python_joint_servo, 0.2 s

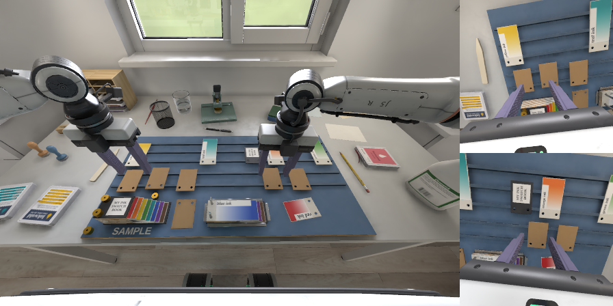R joints 97 37 -97 109 -86 85 -106, 421 -135 61, -1 0 -100, -5 -100 0, 66. L joints 94 62 -89 114 94 -93 52, 412 283 87, 0 0 -100, 1 -100 0, 66. Torso joints 242. Base. Head 0 49. Camera 148 0 458, 66 0 -75, 0 -100 0
right.servo_j([1.689, 0.649, -1.701, 1.901, -1.493, 1.485, -1.849])
right.gripper.move(0.066)
left.servo_j([1.637, 1.090, -1.551, 1.991, 1.633, -1.627, 0.913])
left.gripper.move(0.066)
torso.move(0.242)
base.move(0.000, 0.000, 0.000)
head.move(0.001, 0.850)

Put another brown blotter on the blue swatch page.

right.servo_j([1.688, 0.662, -1.699, 1.902, -1.503, 1.483, -1.919])
left.servo_j([1.637, 1.089, -1.551, 1.991, 1.633, -1.628, 0.914])
